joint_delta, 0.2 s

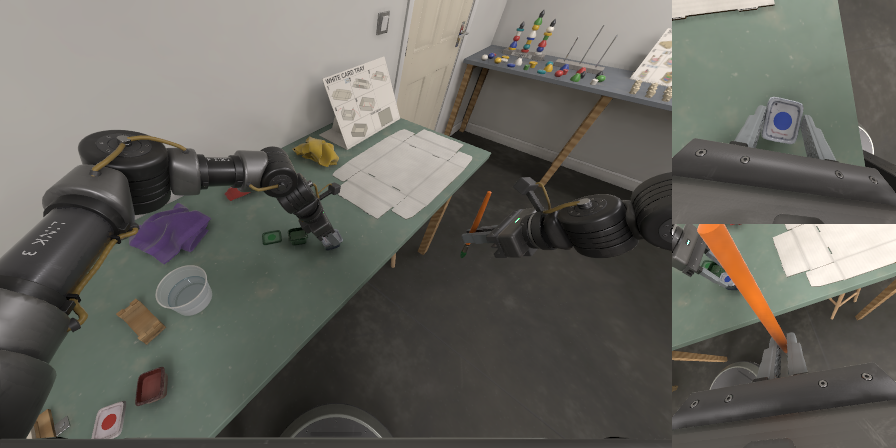R joints 64 72 -61 131 -56 -14 100, 490 -303 200, 52 43 -74, 64 -77 0, 10. L joints 88 12 -110 79 -44 1 -89, 606 13 65, 17 -39 -91, -92 -38 0, 50. Torso joints 767. Base. Head 0 48. Camera 129 0 641, 67 0 -74, 0 -100 0

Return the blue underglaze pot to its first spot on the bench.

R499501500501501499500490 L528503493520498511523490 B500500500
